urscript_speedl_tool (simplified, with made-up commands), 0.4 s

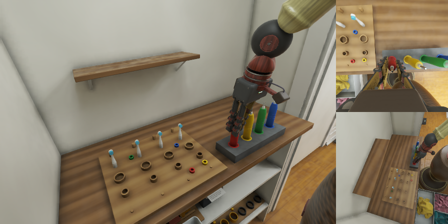R 210 318 460, -9 98 18, 87 -1 49, 24. Base. Camera 432, -3 47 88, 100 7 0

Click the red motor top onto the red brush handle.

speedl(in_tool([-0.001, 0.000, -0.002, 0.00, 0.00, 0.00]), a=5)
rq_move(253)
set_base([0.000, 0.000, 0.000])
